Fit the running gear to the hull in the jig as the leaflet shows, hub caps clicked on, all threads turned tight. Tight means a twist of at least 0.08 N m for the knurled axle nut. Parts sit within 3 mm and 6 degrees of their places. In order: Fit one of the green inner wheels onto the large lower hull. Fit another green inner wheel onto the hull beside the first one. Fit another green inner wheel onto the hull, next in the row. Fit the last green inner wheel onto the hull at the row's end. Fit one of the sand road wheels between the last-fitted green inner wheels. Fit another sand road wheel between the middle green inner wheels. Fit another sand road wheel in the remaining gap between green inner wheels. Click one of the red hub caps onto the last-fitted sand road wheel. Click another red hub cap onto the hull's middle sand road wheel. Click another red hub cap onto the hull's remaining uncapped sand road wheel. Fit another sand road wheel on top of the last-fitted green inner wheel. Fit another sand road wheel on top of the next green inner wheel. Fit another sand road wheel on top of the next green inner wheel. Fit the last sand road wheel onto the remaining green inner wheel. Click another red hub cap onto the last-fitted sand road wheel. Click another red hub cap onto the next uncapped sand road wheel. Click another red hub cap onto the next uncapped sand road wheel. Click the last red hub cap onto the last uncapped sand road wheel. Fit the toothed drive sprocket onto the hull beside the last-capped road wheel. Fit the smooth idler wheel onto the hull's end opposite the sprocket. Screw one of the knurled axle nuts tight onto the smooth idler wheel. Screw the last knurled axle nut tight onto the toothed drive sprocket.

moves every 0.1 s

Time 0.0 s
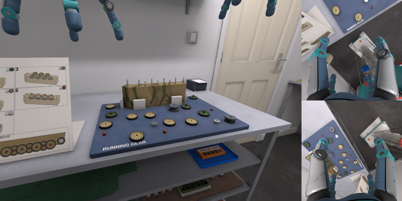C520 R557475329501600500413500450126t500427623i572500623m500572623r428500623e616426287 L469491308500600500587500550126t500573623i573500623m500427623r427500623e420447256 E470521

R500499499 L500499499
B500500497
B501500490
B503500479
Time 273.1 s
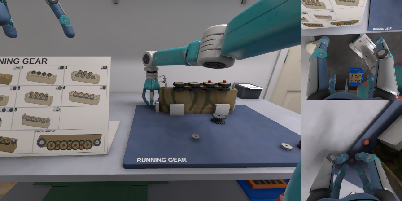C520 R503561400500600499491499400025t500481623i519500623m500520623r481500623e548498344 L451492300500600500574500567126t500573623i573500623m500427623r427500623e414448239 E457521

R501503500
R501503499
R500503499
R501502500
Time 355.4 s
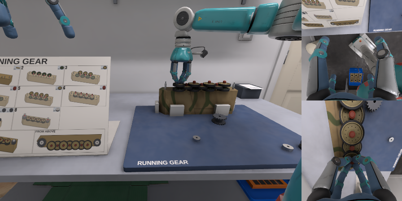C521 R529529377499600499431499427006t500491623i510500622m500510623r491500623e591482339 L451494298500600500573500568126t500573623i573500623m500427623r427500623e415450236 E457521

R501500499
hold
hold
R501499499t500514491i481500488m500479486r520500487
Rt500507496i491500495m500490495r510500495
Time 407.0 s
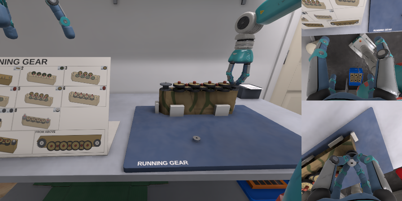C521 R589531382499600499517499401015t500486623i514500623m500515623r485500622e611451318 L451494298500600500573500568126t500573623i573500623m500427623r427500623e415450236 E457521

R500499499500555500500
R499499499500555500500
R499499500500554500500
R499499500500554500500
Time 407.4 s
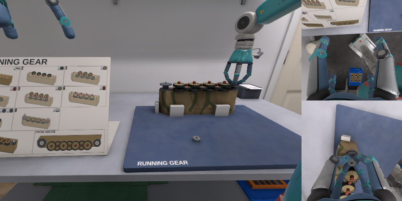C521 R589531382500600499439499421015t500486624i514500623m500515623r485500622e611450318 L451494297500600500573500568126t500573623i573500623m500427623r427500623e414450236 E457521

R499499499499555501500
R499499499499555501500
R499499500500555500500
R499499500500554500500
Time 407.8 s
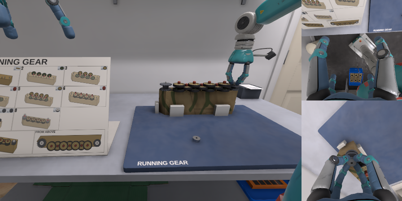C521 R589531382500600499400500492015t500486624i514500623m500515623r485500622e610450318 L451494297500600500573500568126t500573623i573500623m500427623r427500623e414450236 E457521

R499499500500554500500
R500499500500555500500
R500499500500555501500
R500499500500551501500
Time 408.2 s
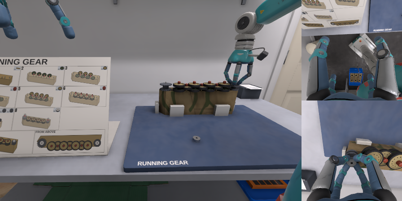C521 R589531382499600499426500567015t500486624i514500623m500515623r485500622e610450318 L451494298500600500573500568126t500573623i573500623m500427623r427500623e415450236 E457521

R500499500500532500500
R500499500500511500500
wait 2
Rt500506497i493500497m500492497r507500497
R500498500t500499500i499500500m500499500r501500500
R500499500t500498500i501500500m500501500r499500500
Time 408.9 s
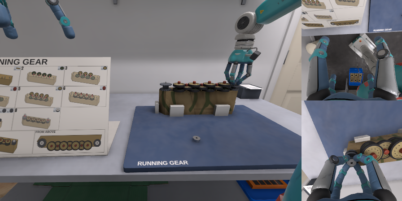C521 R589531382499600499440500580017t500485624i514500623m500515624r484500623e610450318 L451494298500600500573500568126t500573623i573500623m500427623r427500623e415450236 E457521

R500500500500497500500t500498500i503500500m500503500r498500500
R500500500500478500500t500497499i504500499m500504499r497500499
R501499500500457500500t500497500r496500500
R501499499500448500500i502500500m500502500r497500500
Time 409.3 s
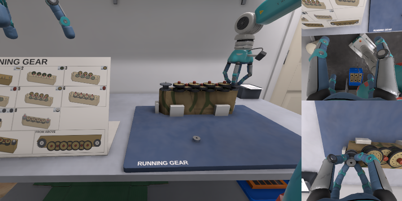C521 R589531382499600499417500556024t500482624i518500622m500519623r481500623e610450318 L451494298500600500573500568126t500573623i573500623m500427623r427500623e415450236 E457521

R501499499500447500500t500498500r499500500
R500499499501447500500r501500500
R500498500501447500500i501500500r501500500
R501498500501447500500
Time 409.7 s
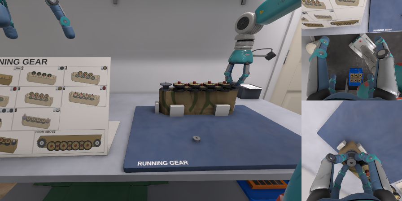C521 R589531382499600499402499479026t500480624i519500623m500520623r481500623e610450318 L451494297500600500573500568126t500573623i573500623m500427623r427500623e415450236 E457521

R501499499500447500500
R500499499500447500500t500501500
R500499499500447500500
R500498499501447500500
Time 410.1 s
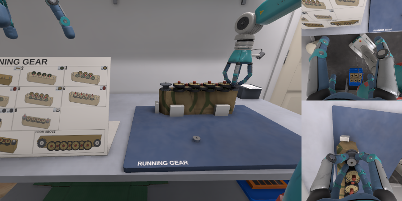C521 R589531382499600499447499415026t500480624i519500623m500520623r481500623e610450318 L451494298500600500573500568126t500573623i573500623m500427623r427500623e415450236 E457521

R501498500501447500500
R501499500501447500500
R500499499500450500500
R500499499500469500500
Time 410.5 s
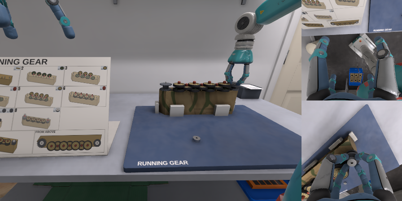C521 R589531382499600499523499403026t500481624i520500623m500520623r481500623e610450318 L451494298500600500573500568126t500573623i573500623m500427623r427500623e415450236 E457521

R500499499500489500500
hold
hold
R501498500t500505500i497500501m500496500r503500501
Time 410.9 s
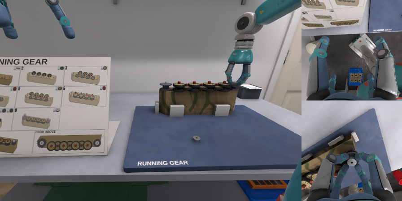C521 R589531381500600499532499405026t500481624i520500623m500520623r481500623e610450318 L451494298500600500573500568126t500573623i573500623m500427623r427500623e415450236 E457521

Rt500506500i496500501m500495500r504500501
Rt500506500i495500500m500495500r505500500
Rt500501500i494500500m500494500r506500500
Rt500500499i496500499m500499499
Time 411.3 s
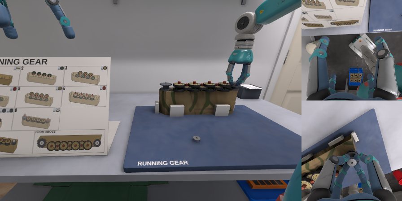C521 R589531382499600499532499405018t500485624i516500624m500516624r484500624e610450318 L451494298500600500573500568126t500573623i573500623m500427623r427500623e415450236 E457521

R500499499500504500500t500506497i493500497m500493497r507500497
R500500500500521500500t500511495i488500494m500488494r512500493
R500499500500539500500t500513493i484500491m500484491r516500490
R501499499500547500500t500512494r515500491
